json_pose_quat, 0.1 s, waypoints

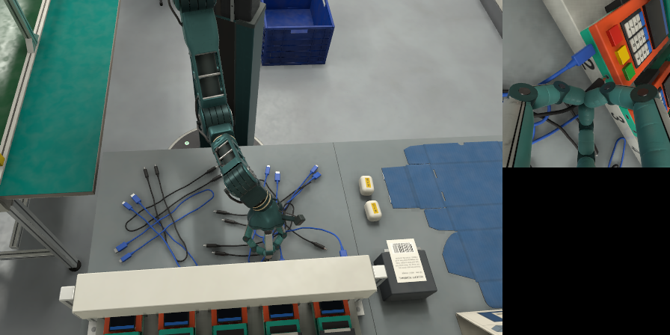R 516 380 51, 56 29 -78, 74 -60 31, 1, tips 0 -10 137, 5 3 135, -10 6 137. Base. Camera 887 429 1086, -50 -15 -85, -35 94 4
{"arm": {"position": [0.516, 0.380, 0.051], "rotation": [0.007, 0.829, 0.448, 0.334], "gripper": 0.001, "thumb": [0.000, -0.010, 0.137], "index": [0.005, 0.003, 0.135], "middle": [-0.010, 0.006, 0.137]}, "base": [0.000, 0.000, 0.000]}

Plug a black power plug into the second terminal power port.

{"arm": {"position": [0.519, 0.379, 0.049], "rotation": [0.007, 0.829, 0.448, 0.335], "gripper": 0.000, "thumb": [0.000, -0.003, 0.132], "index": [0.000, 0.000, 0.131], "middle": [-0.003, 0.002, 0.131]}}
